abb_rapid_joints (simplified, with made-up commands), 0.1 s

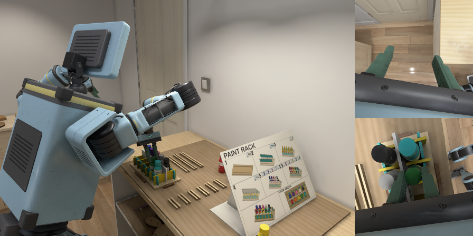R joints 136 20 -119 120 -74 86 17, 352 -147 114, -11 -40 -91, -96 27 0, 27. L joints 114 86 -52 130 -90 93 13, 414 396 339, 57 0 -82, -41 -86 -29, 70. Torso joints 425. Base. Camera -354 -932 651, 71 63 -30, 66 -75 -1
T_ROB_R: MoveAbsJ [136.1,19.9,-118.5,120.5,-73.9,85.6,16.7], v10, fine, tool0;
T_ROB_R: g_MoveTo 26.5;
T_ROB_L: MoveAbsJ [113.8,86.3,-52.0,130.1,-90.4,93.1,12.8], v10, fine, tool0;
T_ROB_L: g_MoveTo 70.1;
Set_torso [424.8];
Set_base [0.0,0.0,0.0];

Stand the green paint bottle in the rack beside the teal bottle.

T_ROB_R: MoveAbsJ [136.3,20.0,-118.4,120.8,-73.8,85.6,16.8], v20, fine, tool0;
T_ROB_R: g_MoveTo 0.1;
